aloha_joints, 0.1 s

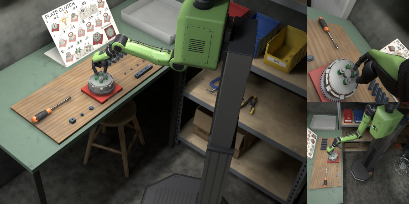R joints 6 6 95 -65 0, 526 -212 972, 0 -10 -99, 100 -1 0, 8, tips 4 31 125, 26 63 126, 6 45 77, -10 41 68. Torso joints 928. Base. Camera -66 1321 2317, 15 -71 -69, -97 -24 4
[0.113, 0.105, 1.661, -1.127, 0.001, 0.08, 0.004, 0.031, 0.125, 0.026, 0.063, 0.126, 0.006, 0.045, 0.077, -0.010, 0.041, 0.068, 0.928, 0.000, 0.000, 0.000]

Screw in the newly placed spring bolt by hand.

[0.113, 0.105, 1.661, -1.127, 0.001, 0.00, 0.002, 0.038, 0.125, 0.028, 0.056, 0.125, 0.006, 0.045, 0.077, -0.010, 0.041, 0.067, 0.928, 0.000, 0.000, 0.000]
